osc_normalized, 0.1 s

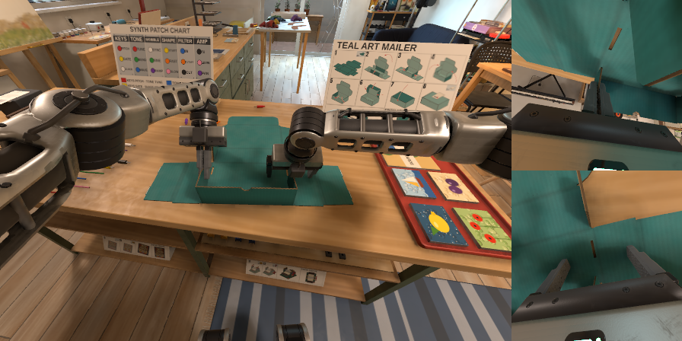R 489 -120 17, 36 -3 -93, -8 -100 0, 105. L 466 112 49, -68 5 -73, -6 -100 -1, 3. Base. Head -3 45. Camera 119 -4 401, 71 -4 -70, -5 -100 0

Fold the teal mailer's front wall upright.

[-0.006, 0.004, 0.005, -0.007, -0.099, 0.002, -0.90, 0.000, 0.000, 0.000, 0.000, 0.000, 0.000, 0.91, 0.000, 0.000, 0.000, 0.000, 0.000]
